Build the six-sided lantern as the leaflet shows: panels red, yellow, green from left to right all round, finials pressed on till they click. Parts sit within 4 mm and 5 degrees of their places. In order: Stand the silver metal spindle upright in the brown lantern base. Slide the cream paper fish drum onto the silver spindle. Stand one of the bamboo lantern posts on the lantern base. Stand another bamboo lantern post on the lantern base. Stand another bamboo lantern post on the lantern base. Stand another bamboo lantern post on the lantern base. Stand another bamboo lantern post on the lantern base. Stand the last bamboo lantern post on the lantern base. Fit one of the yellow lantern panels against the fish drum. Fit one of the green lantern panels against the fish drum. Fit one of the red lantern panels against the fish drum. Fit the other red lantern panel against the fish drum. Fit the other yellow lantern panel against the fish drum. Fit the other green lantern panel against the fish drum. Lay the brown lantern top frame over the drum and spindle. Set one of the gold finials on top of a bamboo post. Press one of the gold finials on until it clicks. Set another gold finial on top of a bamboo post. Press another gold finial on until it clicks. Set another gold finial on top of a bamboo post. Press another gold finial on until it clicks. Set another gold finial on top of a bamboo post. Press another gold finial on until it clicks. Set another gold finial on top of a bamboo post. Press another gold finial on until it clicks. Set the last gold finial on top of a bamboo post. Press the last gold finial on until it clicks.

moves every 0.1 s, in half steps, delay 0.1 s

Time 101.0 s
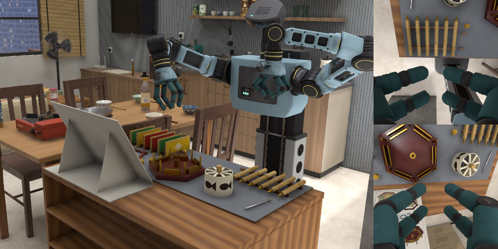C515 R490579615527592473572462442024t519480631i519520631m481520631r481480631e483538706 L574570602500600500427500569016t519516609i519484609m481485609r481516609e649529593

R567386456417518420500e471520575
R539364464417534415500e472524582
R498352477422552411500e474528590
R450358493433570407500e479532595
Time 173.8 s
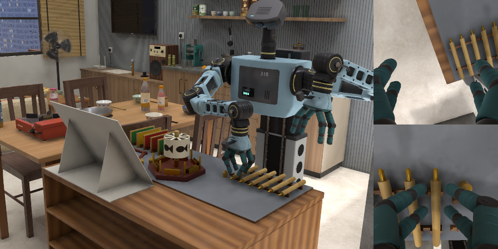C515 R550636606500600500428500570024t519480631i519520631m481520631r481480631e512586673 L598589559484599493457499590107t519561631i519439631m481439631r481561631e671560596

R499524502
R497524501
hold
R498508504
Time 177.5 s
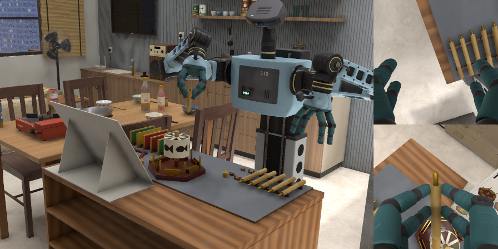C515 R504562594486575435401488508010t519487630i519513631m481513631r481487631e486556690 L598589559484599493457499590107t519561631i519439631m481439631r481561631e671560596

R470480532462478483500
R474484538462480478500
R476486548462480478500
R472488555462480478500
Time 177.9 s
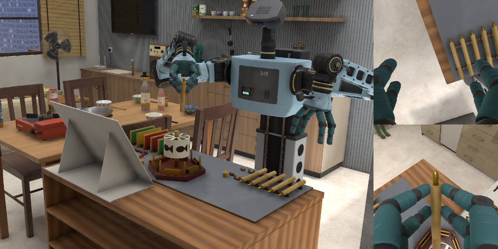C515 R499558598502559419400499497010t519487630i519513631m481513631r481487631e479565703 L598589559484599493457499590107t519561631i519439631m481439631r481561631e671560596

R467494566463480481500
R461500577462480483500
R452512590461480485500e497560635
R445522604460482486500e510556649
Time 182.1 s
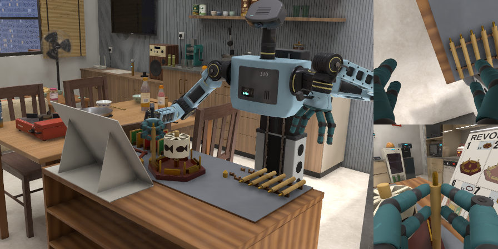C515 R472610630510500401401501490010t519486631i519513631m481513631r481487631e501613754 L598589559484599493457500590107t519561631i519439631m481439631r481561631e671561596

Rt500497500i500503500m500503500r500497500
Rt500495500i500504500m500504500r500495500
Ri500504500m500504500
hold
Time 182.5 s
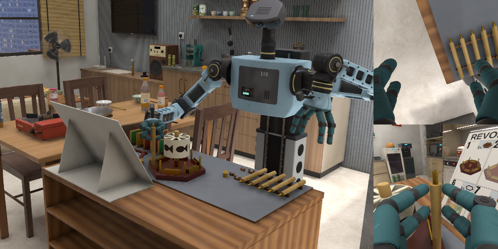C515 R472611630510501401401501490018t519482631i519517631m481517631r481483631e500612754 L598589559484599493457500590107t519561631i519439631m481439631r481561631e671560596

R499494515i500502500m500502500r500498500
R498484535t500499500
R502466546504498502500i500501500m500501500
R506444546506496505500r500499500
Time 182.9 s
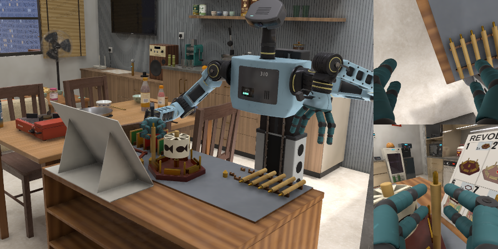C515 R471609634510501400400501490022t519481631i519519631m481519631r481481631e500611756 L598589559484599493457499590107t519561631i519439631m481439631r481561631e671560596

R519416530512494508500
R530392511516492513500
R539376498520490514500
R545370491521490515500
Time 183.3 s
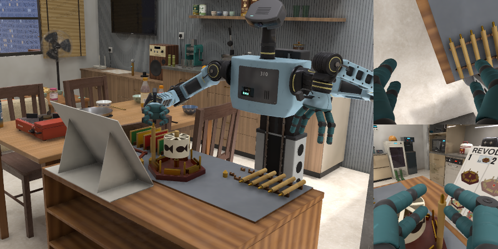C515 R475595638513509401401497487023t519480631i519520631m481520631r481480631e494599764 L598589559484599493457500590107t519561631i519439631m481439631r481561631e671560596

R549378487527492514500
R552394482531498509500
R555430472537506503500
R557468464540514496500
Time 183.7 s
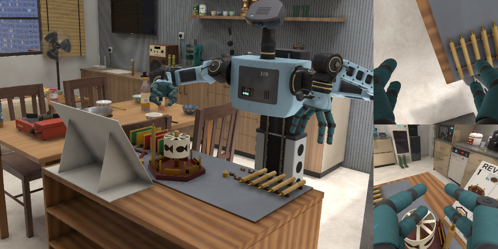C515 R483576635516526405402492482023t519480631i519520631m481520631r481480631e483579763 L598589559484599493457500590107t519561631i519439631m481439631r481561631e671560596

R555506458539522489500
R555532458537526485500
R555550463535530484500
R557560466533530483500
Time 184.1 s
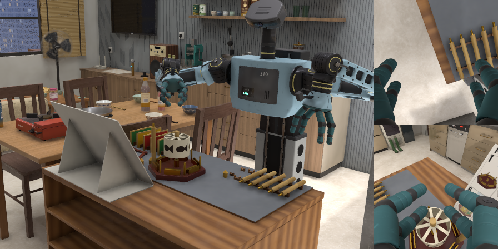C515 R492578628508546412400502492023t519480631i519520631m481520631r481480631e478580749 L598589559484599493457500590107t519561631i519439631m481439631r481561631e671560596

R559566472533530483500
R561570473532530481500
R564570476534528481500
R567570478534528481500
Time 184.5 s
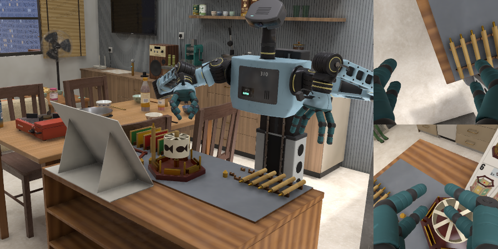C515 R502590622499562422401512511023t519480631i519520631m481520631r481480631e477585733 L598589559484599493457500590107t519561631i519439631m481439631r481561631e671560596

R571570480533528483500
R573570479535528484500
R577570476535526484500
R581570474537526485500
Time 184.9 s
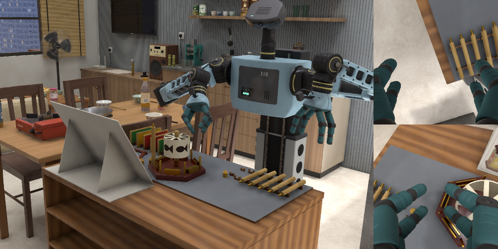C515 R514603618495577436406518530023t519480631i519520631m481520631r481480631e480589716 L598589559484599493457500590107t519561631i519439631m481439631r481561631e671560596

R584570471537526485500e553512395
R585570469539524486500e561508397
R589572467539522489500
R591572463539522489500
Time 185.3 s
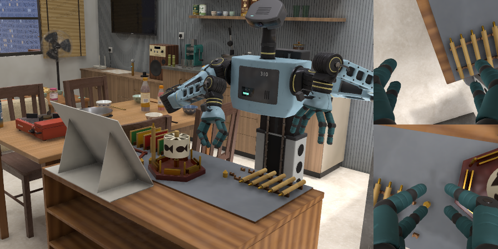C515 R528615613494590456414518548023t519480631i519520631m481520631r481480631e488592698 L598589559484599493457500590107t519561631i519439631m481439631r481561631e671560596

R592568459539520489500
R594566456539520489500
R596562457539518490500e609484414
R593556458539518490500e613468418
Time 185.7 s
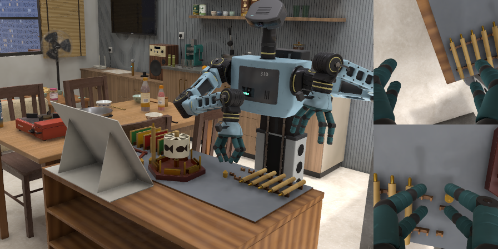C515 R543628606497598480422510561023t519480631i519520631m481520631r481480631e504593682 L598589559484599493457500590107t519561631i519439631m481439631r481561631e671560596

R580542466530516493500
R562530475523512494500
R537516485
hold
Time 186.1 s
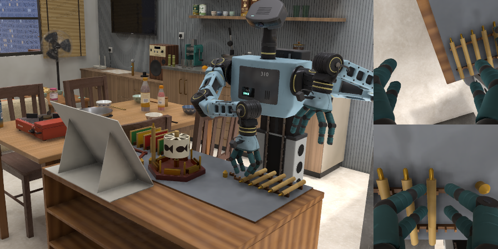C515 R556635600499600499428500569023t519480631i519520631m481520631r481480631e521588670 L598589559484599493457500590107t519561631i519439631m481439631r481561631e671560596

R504502500501500498500
hold
hold
hold
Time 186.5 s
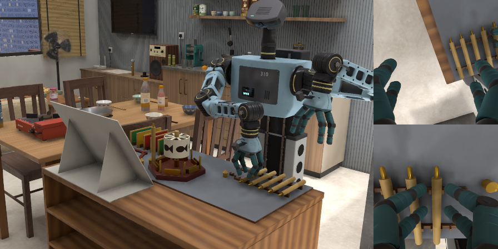C515 R558636599500600501428500569023t519480631i519520631m481520631r481480631e525587668 L598589559484599493457500590107t519561631i519439631m481439631r481561631e671560596

R496508503498502499500
R495520502497502501500
R495526502
R496526500
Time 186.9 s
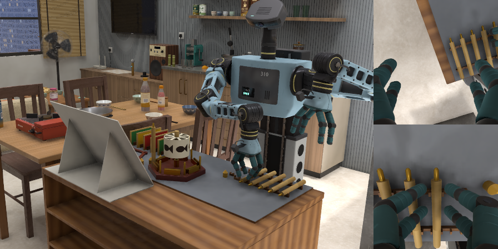C515 R557638599500600500428500570023t519480631i519520631m481520631r481480631e525588669 L598589559484599493457499590107t519561631i519439631m481439631r481561631e671560596

R497518501
hold
hold
R500500504
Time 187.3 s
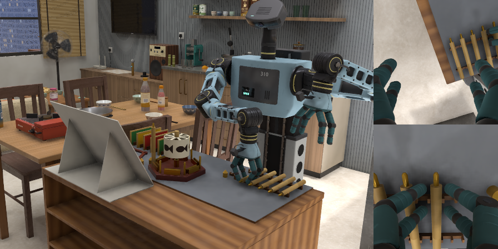C515 R557641599500600500428500570023t519480631i519520631m481520631r481480631e525589669 L598589559484599493457499590107t519561631i519439631m481439631r481561631e671560596

hold
hold
Rt500505500i500495500m500495500r500505500
R502498505
Rt500505500i500495500m500495500r500505500
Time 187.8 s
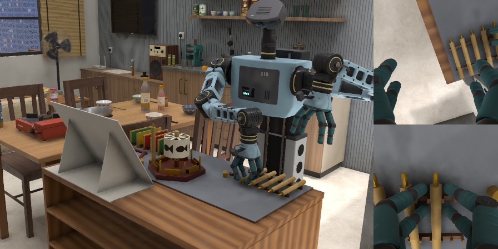C515 R557641599500600500428500570019t519482631i519518631m481518631r481482631e525589669 L598589559484599493457499590107t519561631i519439631m481439631r481561631e671560596

R502498505t500505500i500495500m500495500r500505500
Rt500505500i500495500m500495500r500505500
R501496503t500501499i500498499m500498499r500502499
R501480503498500499500t500505497i500491496m500491496r500508496
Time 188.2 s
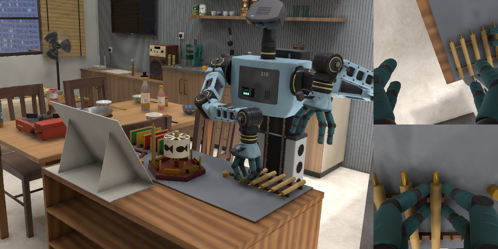C515 R557641599500600500428500570012t519486632i519515632m481515632r481486632e525589669 L598589559484599493457499590107t519561631i519439631m481439631r481561631e671560596

R503464499496500498500t500510496i500484493m500484493r500515493
R513456488490500493500t500513495i500480491m500480491r500520491
R524460474484500487500r500519492
R532464458476500481500
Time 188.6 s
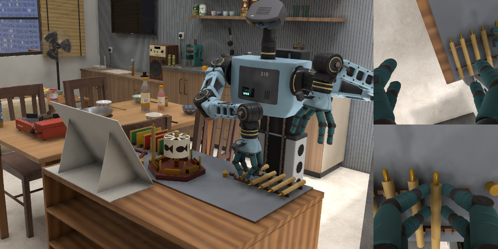C515 R558636598502600496428504570010t519487630i519514631m481513631r481487631e524588669 L598589559484599493457499590107t519561631i519439631m481439631r481561631e671560596

R535464448467500477500t500511495r500518492
R528458445461500476500
R516452447456498480500
R494442454455494486500e463506515
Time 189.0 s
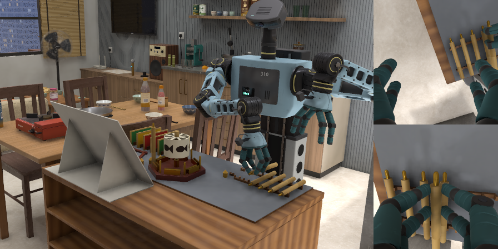C515 R564629588514597478430525567010t519487630i519514631m481513631r481487631e524588669 L598589559484599493457499590107t519561631i519439631m481439631r481561631e671560596

R473436464453492492500e447504520
R450430475453492501500
R433426486453490508500
R417424496456490516500
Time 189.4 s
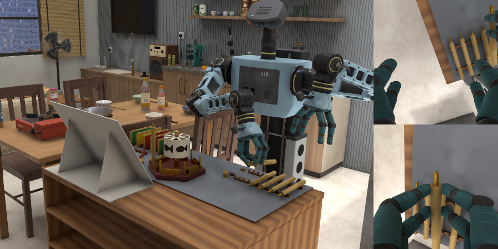C515 R559618581519587454429544554010t519487630i519514631m481514631r481487631e516589672 L598589559484599493457499590107t519561631i519439631m481439631r481561631e671560596

R408424505459490519500
R402422511460490522500
R402422517460488522500
R404420521460488522500e426492561
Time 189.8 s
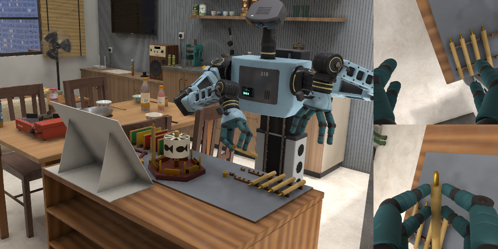C515 R543605581513575435420547539010t519487630i519514631m481514631r481487631e504590680 L598589559484599493457499590107t519561631i519439631m481439631r481561631e671560596

R407420525458486521500
R412420527459486519500
R417420532458486517500
R423422537459484515500
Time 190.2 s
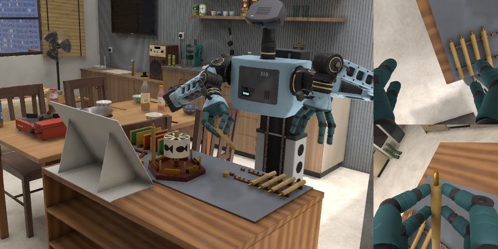C515 R528591585510559420412544521010t519487630i519514631m481513631r481487631e492589691 L598589559484599493457499590107t519561631i519439631m481439631r481561631e671560596

R425422542457482514500
R431424548458482512500e456498587
R433426553457480510500e461498590
R437428558457480510500e466496593
